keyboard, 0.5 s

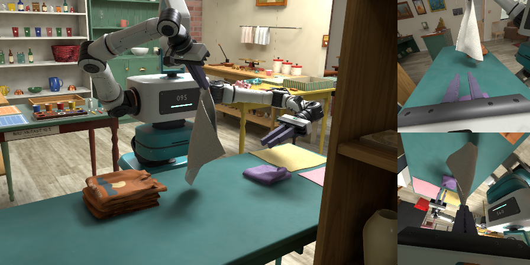R 21 197 1192, 39 75 54, -81 0 59, 3. L 259 417 1267, -78 34 -52, -55 0 83, 24. Base. Camera 1350, 1 29 96, 100 -2 0

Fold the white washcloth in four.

R> x3
